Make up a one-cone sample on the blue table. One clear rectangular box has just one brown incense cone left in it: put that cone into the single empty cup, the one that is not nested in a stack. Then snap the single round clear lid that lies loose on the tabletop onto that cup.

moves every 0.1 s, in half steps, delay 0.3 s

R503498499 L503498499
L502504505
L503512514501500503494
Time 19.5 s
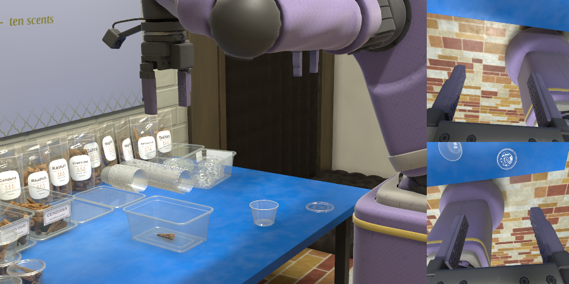C513 R549539593500600500559500581068e604476591 L479537477500600500559500580068e508504430

R502500501 L504526527504500506500
L504542545507500509489
L503554557508498512500
L504562566508498512494
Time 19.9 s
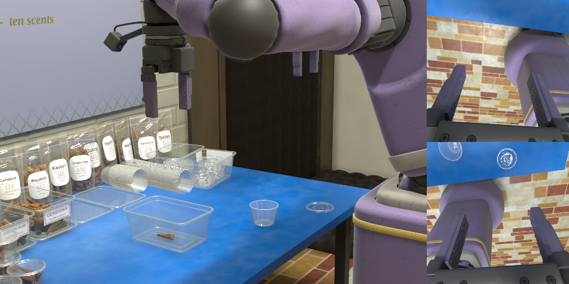C513 R549539593500600500559500581068e604476591 L480540480498600501559500580064e507504431

L504566571510500513500
L505568573510498513494
L505568573509498514500
L505566573511500515495
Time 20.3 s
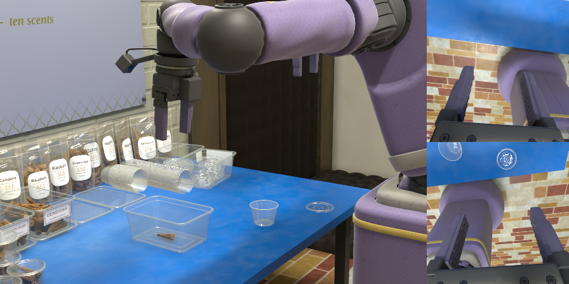C513 R549539593500600500559500581068e604476591 L480552493490599506559501581051e503508435

L505566573511500515500
L504568571510498513494
L504568571510498513500
L504566571511498515495
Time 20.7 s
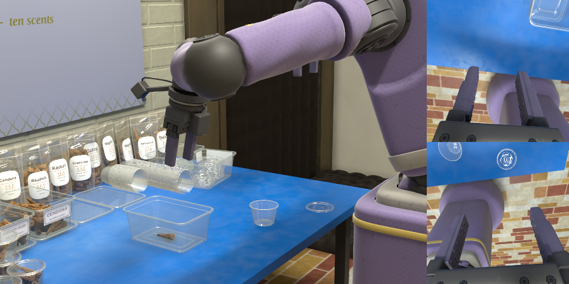C513 R549539593500600500559500581068e604476591 L481568509480597513558501581040e498518445

L504566571511500515500
L504566571509500514495
L504562566510498513500
L504556560508498512500
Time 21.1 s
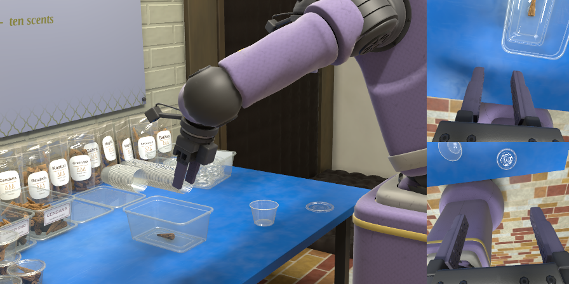C513 R549540593500600500559500581068e604476591 L481583525471593520557500582029e497529458

L503542546506500511500
L503526529506500507500
L502514516503500503500
hold
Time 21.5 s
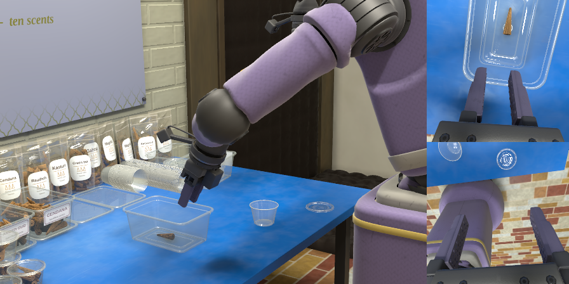C513 R549540593500600500559500581068e604476591 L482596539462589525556500583024e501539471

hold
hold
hold
hold
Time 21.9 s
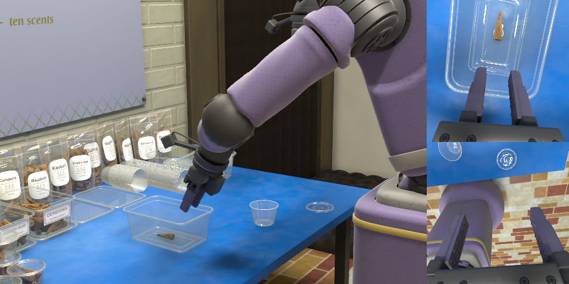C513 R549540593500600500559500581068e604476591 L482599542460588527556500583024e503542476

L500496496
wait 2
L500500500
L495506502
L486516507502500501500
L476530516503500503500
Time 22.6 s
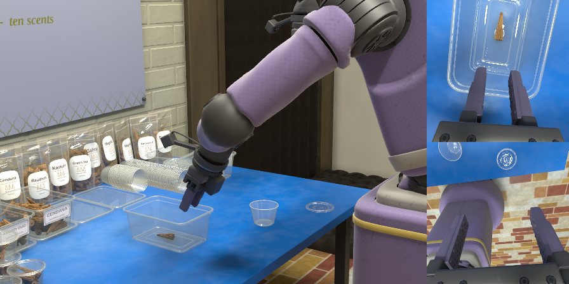C513 R549540593500600500559500581068e604476591 L482599542460588527556500583024e503541475

L465542523502500505500
L463544524502500505500
L468542522505500504500
L476536516
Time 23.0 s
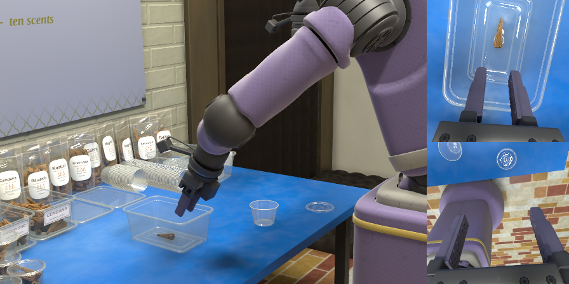C513 R549540593500600500559500581068e604476591 L478603544459587528556500583024e504543479

L486528509501500503497
L492522503
L497516501
L501508498500500500497
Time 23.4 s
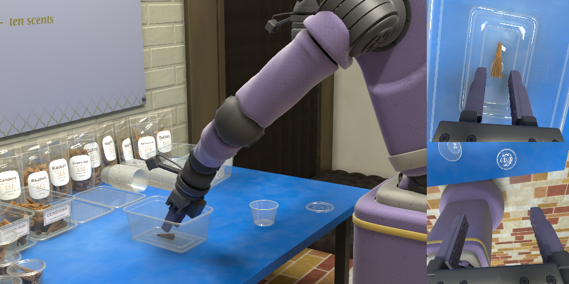C513 R549540593500600500559500581068e604476591 L471613550457586529556500583024e508545489

hold
L503496497500500500497
hold
L501494496500500500497
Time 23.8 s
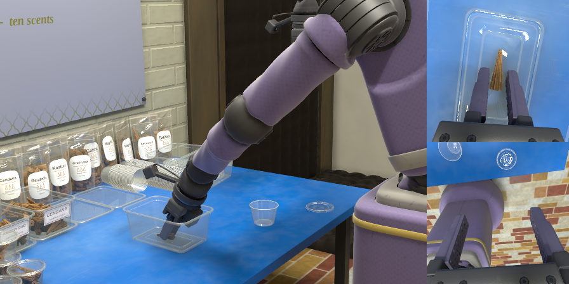C513 R549540593500600500559500581068e604476591 L469618551457585529556500583018e512545495

hold
L504496495500500500497
hold
hold
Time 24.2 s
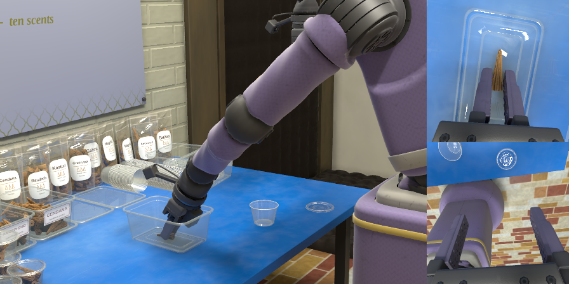C513 R549540593500600500559500581068e604476591 L469617551457585529556501583012e512545496

hold
hold
L504494495
hold
L506494496
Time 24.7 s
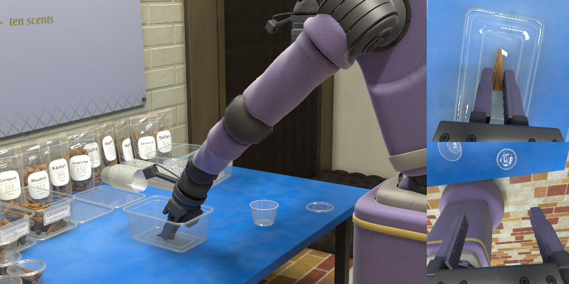C513 R549540593500600500559500581068e604476591 L469617551457585529556501583011e512545495

hold
hold
hold
L507486494
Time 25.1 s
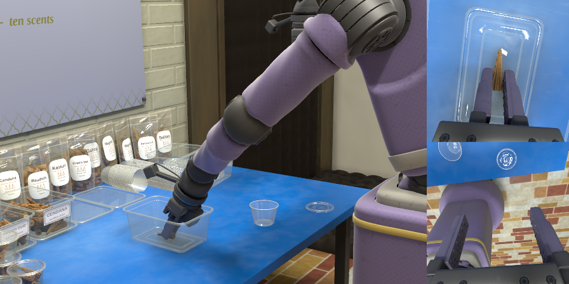C513 R549540593500600500559500581068e604476591 L470617550457585529556501583011e511545494

L513470488
L524446482
L535426477
L547418478
L559420487501500498500
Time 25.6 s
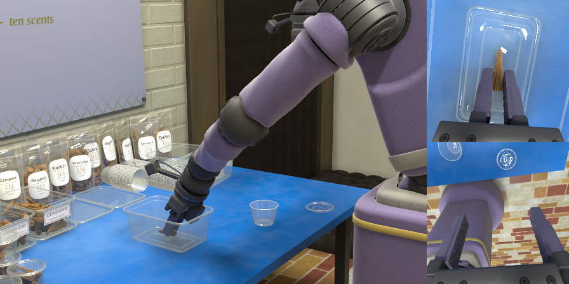C513 R549540593500600500559500581068e604476591 L471614549457585529556501583011e509545490

L575446511497500486500
L592478534491502475500
L599500548490502472500
L599508554490502472500
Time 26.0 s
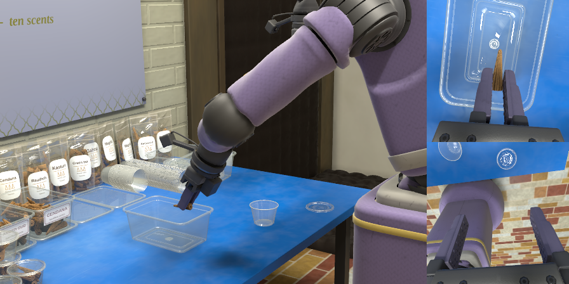C513 R549540593500600500559500581068e604476591 L481597545457585529556500583011e503541477

L599510554490502472500
L597508554491502473500
L592508549493502474500
L581506545494504476500
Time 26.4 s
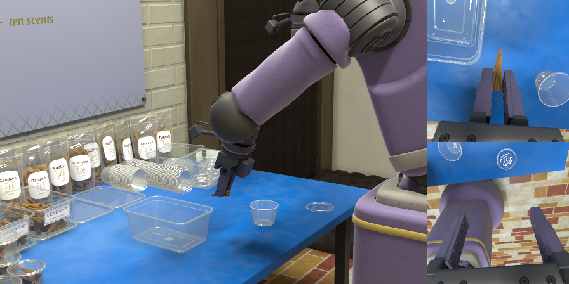C513 R549540593500600500559500581068e604476591 L502596555475594523557495582011e507543489

L558504532496502483500
L536500518497500490500
L519500507
L506498500
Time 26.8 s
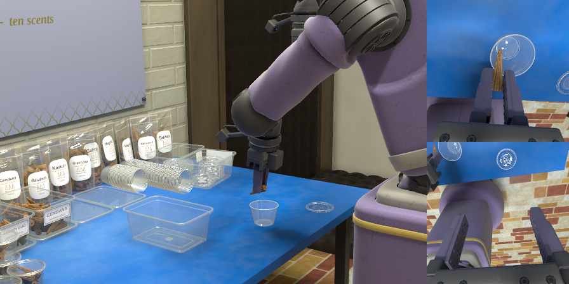C513 R549540593500600500559500581068e604476591 L522599566494598517557490582011e516543504

hold
hold
hold
hold
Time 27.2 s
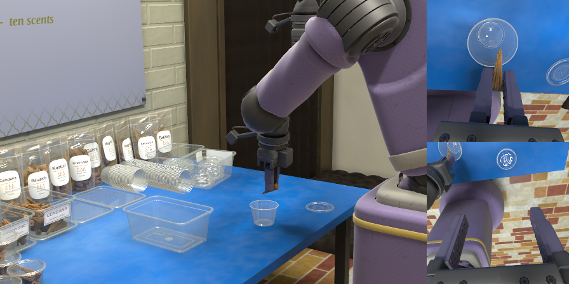C513 R549540593500600500559500581068e604476591 L527599569498599515556488582011e519543507

L499498497
L496500499
hold
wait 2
L498506499
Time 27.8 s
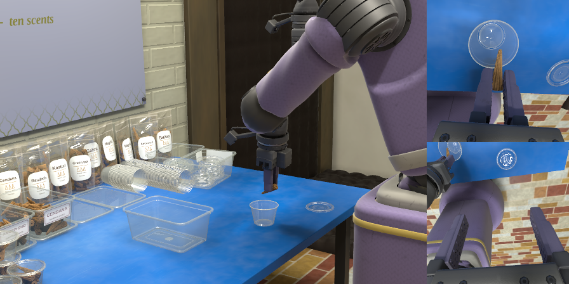C513 R549540593500600500559500581068e604476591 L526599569498599515556488582011e519543507

L495516502
L492528503
L492538503
L496542500
L499540497
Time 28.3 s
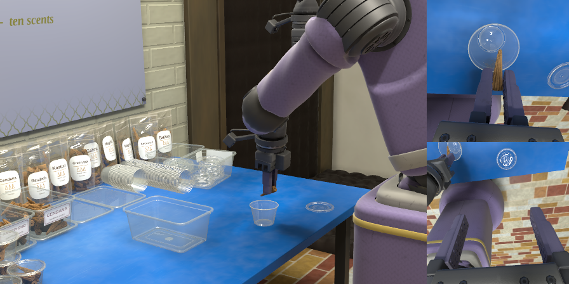C513 R549540593500600500559500581068e604476591 L526601570498599515556488582011e520543508

L501530496
L501520498501502498507
hold
L501500496500500500500
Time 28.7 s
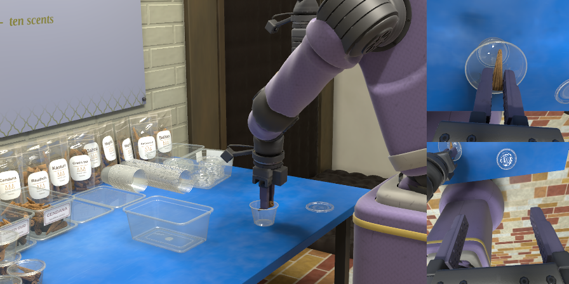C513 R549540593500600500559500581068e604476591 L524611571498599515556489582011e525544511

hold
hold
hold
R512504498 L500482496
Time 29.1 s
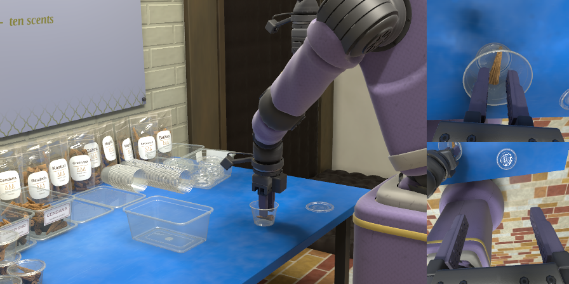C513 R549540593500600500559500581068e604476591 L524614571499599515557488581018e528544512

R528512500 L498466493
R551522503 L488450480e463506468
R571532505 L475438464
R582538505 L461442446
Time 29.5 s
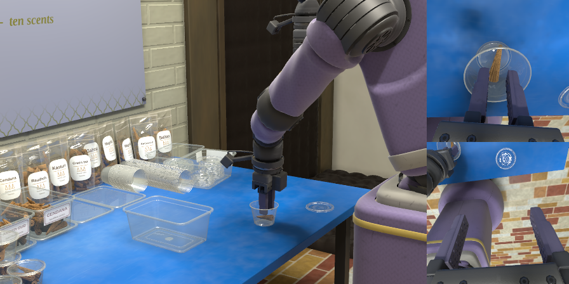C513 R551541593500600500559500581068e604476591 L524612571499599515557488581018e526544512

R586542506 L452454431
R572544503e570658487 L454464432
R554546500e543666474 L459468441
R552548499e533618459 L461472446
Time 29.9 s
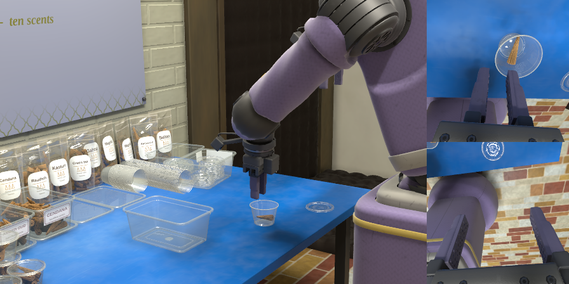C513 R566548595500600500559501581068e619487592 L518600562498599516557488581018e515544501

R548562498e534564458 L456468437
R538584498e527536464 L446460425
R517596496 L444460424
R493598491 L449462428
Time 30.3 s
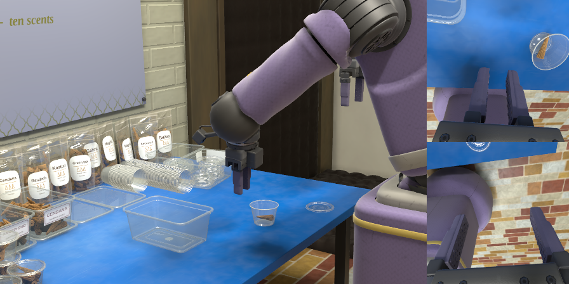C513 R578559596499600499559501581068e631520586 L508593549499599515557488581018e506543487

R476596490e470530510 L460470443
R465594490e458558498 L474480462
R459592490e449574486 L487488480
R455590489
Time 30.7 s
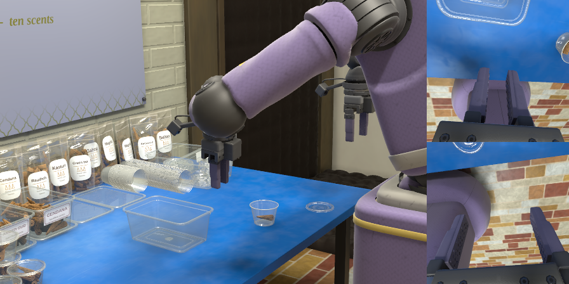C513 R579580594500600499559500581068e634526581 L497585533499599515557488581018e499537471

R458586488
R461578489
R471562493
R483538495
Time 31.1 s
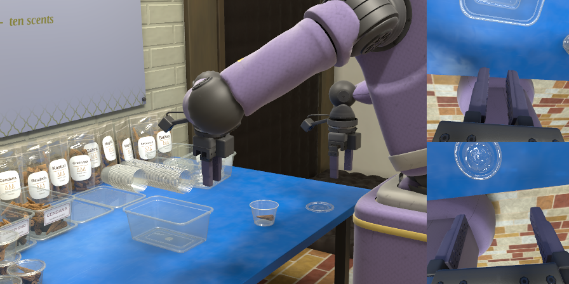C513 R569601592500600499559500581068e624541578 L495583530499599515557488581018e498534467

R493518497
R499506497
R501500498
hold
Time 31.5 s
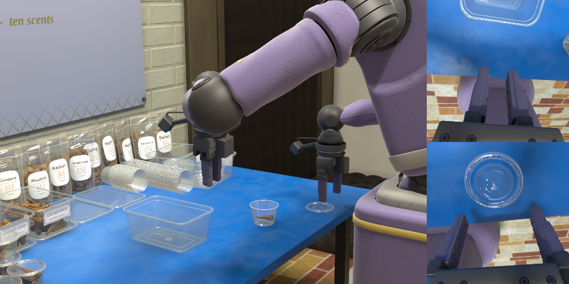C513 R564613591500600500559500581068e615549574 L495583530499599515557488581018e498534467

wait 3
R503496497
L502500501
hold
hold
R500506500
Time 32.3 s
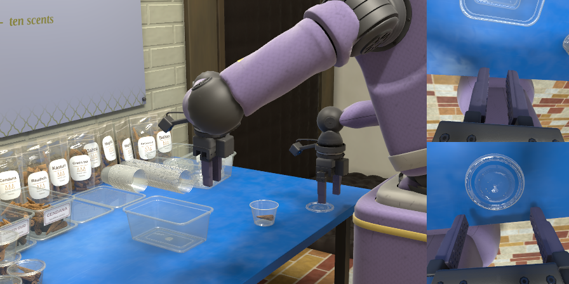C513 R564613591500600500559500581068e615549574 L495583530499599515557488581018e498534467

R501512498
R501520498
R503524499
R503520499
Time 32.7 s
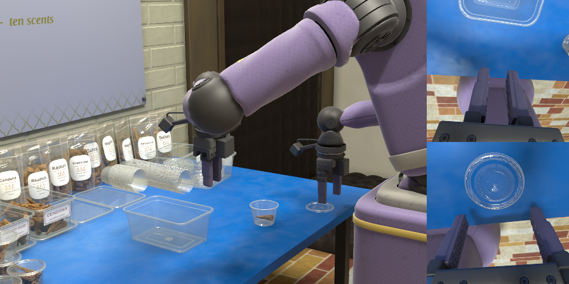C513 R564614591500600500559500581068e615550574 L495583530499599515557488581018e498534467

R500514500
R495506502
R491500507
R485498511
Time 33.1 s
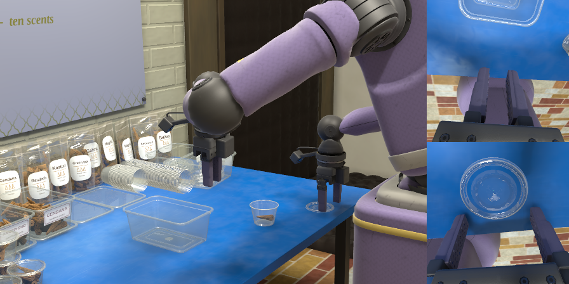C513 R564619590500600500559500581068e614551573 L495583530499599515557488581018e498534467

R480498512
R480498512
R484498513
R491498507
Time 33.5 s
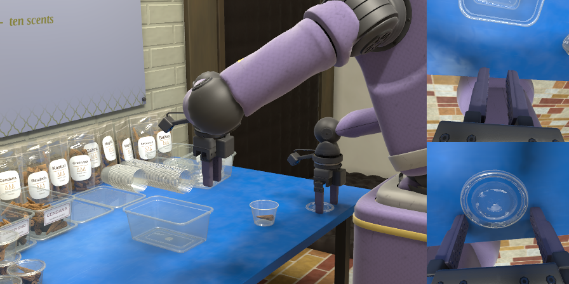C513 R562620592500600500559500581068e611552573 L495583530499599515557488581018e498534467

hold
hold
R501496498502500501497
hold
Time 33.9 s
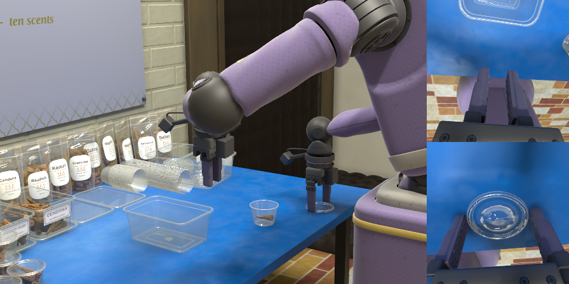C513 R558620595500600500559500581068e606552573 L495583530499599515557488581018e498534467

R503498499 L501498498
R503500499500500500497
hold
hold
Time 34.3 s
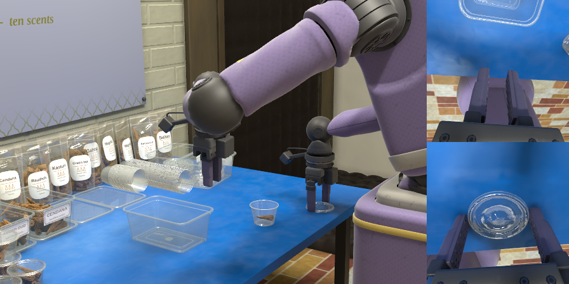C513 R558620594500600500559500581066e607552573 L495583530499599515557488581018e498534467

R501498498500500500496
R501498498500500500508
hold
hold
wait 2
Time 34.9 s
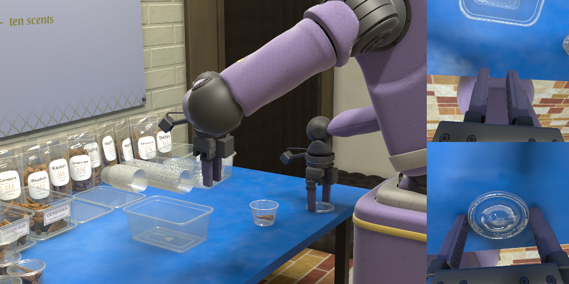C513 R558620594500600500559500581066e607552573 L495583530499599515557488581018e498534467

R500488500500500500505
R501476498
R500458496
R490442492
R467448474
R443464454
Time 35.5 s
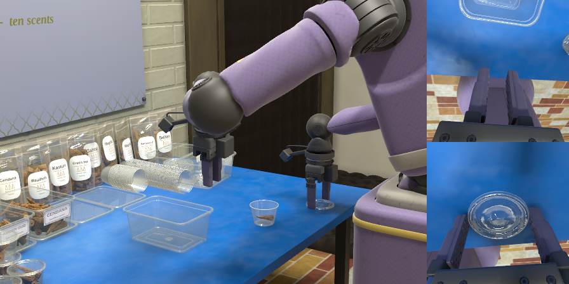C513 R558617594500600500559500581066e608552574 L495583530499599515557488581018e498534467

R431476445
R428480443
R428482442
R430484444
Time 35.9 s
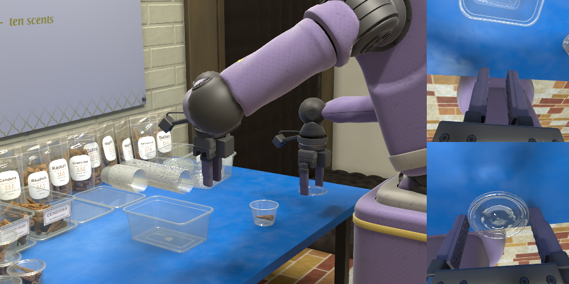C513 R551607589500600500559499581065e605552575 L495583530499599515557488581018e498534467

R436484449
R447486455
R463490468
R478492480
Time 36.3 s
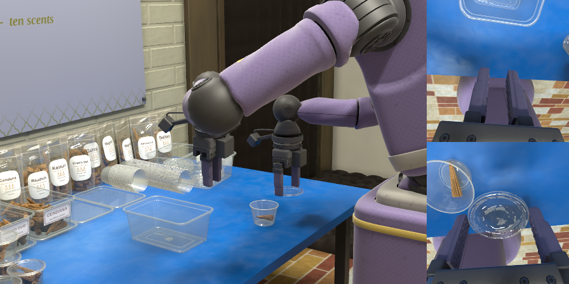C513 R535604577500600501559499581065e591555570 L495583530499599515557488581018e498534467

hold
hold
hold
hold
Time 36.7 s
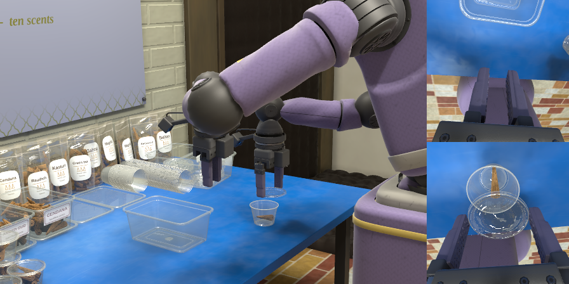C513 R526602569500600500559499581065e582555566 L495583530499599515557488581018e498534467

R494508504
R488520508
R488524508
R491522507
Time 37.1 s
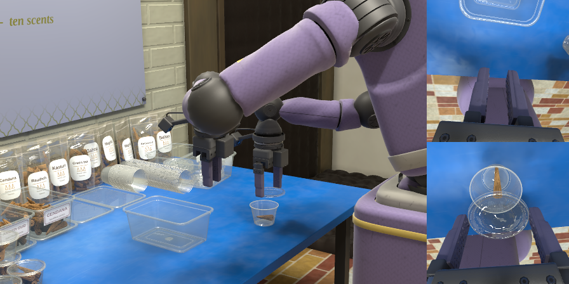C513 R526602569500600500559500581065e582555566 L495583530499599515557488581018e498534467

R494518504
R500514500499500502510
R503506499
hold
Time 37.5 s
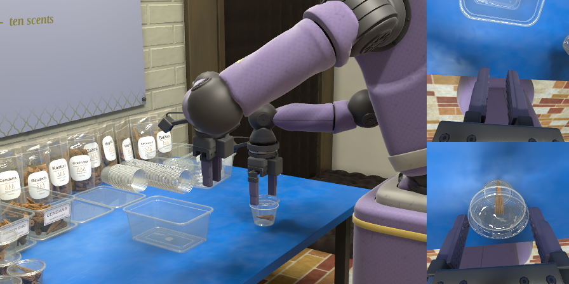C513 R523607571500600500559500581065e579555565 L495583530499599515557488581018e498534467

R502494501
R502488501
R503486499
R501486498
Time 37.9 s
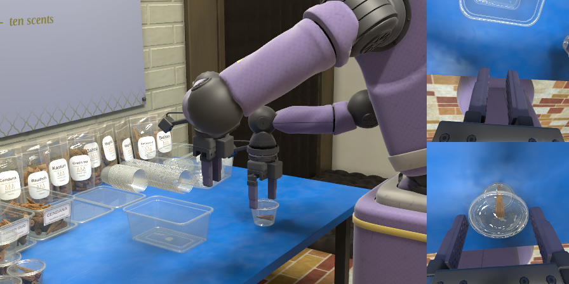C513 R523609571500600500559500581068e579555565 L495583530499599515557488581018e498534467

R501490498
hold
hold
R503498499500500500480
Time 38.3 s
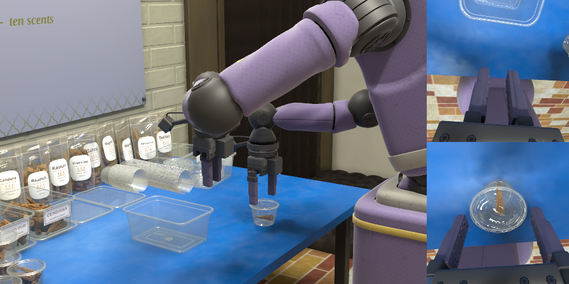C513 R523606571500600500559500581068e579554565 L495583530499599515557488581018e498534467

hold
hold
hold
hold
R503504499
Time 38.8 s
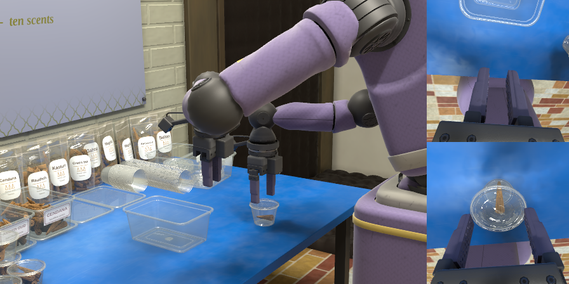C513 R523606571500600500559500581049e579554565 L495583530499599515557488581018e498534467

R505512498
R505514498
R503512499
R503510499
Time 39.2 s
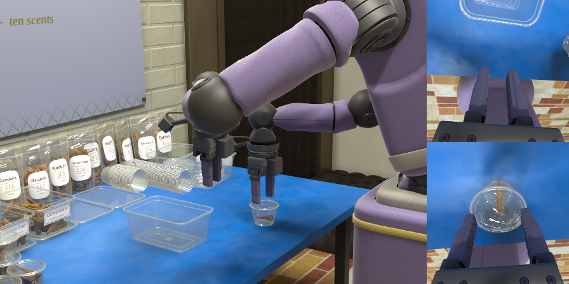C513 R523607571500600500559500581048e579555565 L495583530499599515557488581018e498534467

R503514499
hold
R503514499
hold
